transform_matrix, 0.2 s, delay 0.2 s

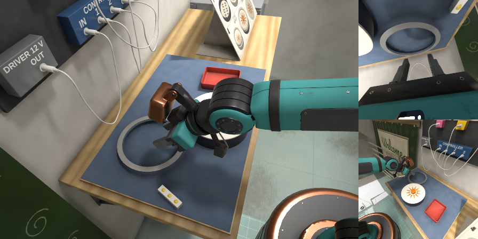R 645 -94 112, 71 -15 -69, 21 98 0, 48. Camera 508 247 580, 17 -64 -75, -98 -18 -7
matrix: -0.672 0.210 0.710 0.645 0.146 0.978 -0.151 -0.094 -0.726 0.002 -0.688 0.112; gripper: 0.048

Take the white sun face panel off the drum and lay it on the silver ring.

matrix: -0.641 0.357 0.679 0.567 0.247 0.934 -0.258 -0.173 -0.726 0.003 -0.688 0.124; gripper: 0.058
